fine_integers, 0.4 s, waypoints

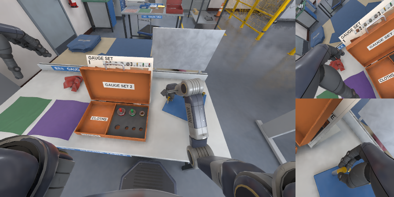R 515 -90 102, 1 0 -100, 95 32 1, 7, tips 15 34 124, 24 57 125, 6 55 125, -10 43 56, -22 42 51. L 368 399 413, 0 0 -100, -100 0 0, 96, tips 15 12 123, 21 -106 124, 4 -106 125, -13 -107 122, -28 -104 102. Base. Head 5 52. Camera 108 8 605, 61 5 -79, 9 -100 0
51466,-9032,10183,18284,25485,73,700,1522,3411,12420,2382,5690,12526,573,5532,12526,-994,4313,5571,-2186,4200,5058,36797,39941,41327,22193,-22195,-1,9600,1506,1205,12307,2108,-10569,12422,400,-10622,12529,-1251,-10688,12155,-2811,-10438,10221,0,0,0,878,9081

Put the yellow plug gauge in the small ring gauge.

47043,-4402,12183,18284,25506,44,0,1522,4661,12020,2282,5041,12326,574,4980,12277,-1006,4340,5557,-2116,4121,5123,36738,39931,41324,22203,-22206,2,9600,1506,1205,12307,2108,-10569,12422,400,-10622,12529,-1251,-10688,12155,-2811,-10438,10221,9,1,0,925,9012
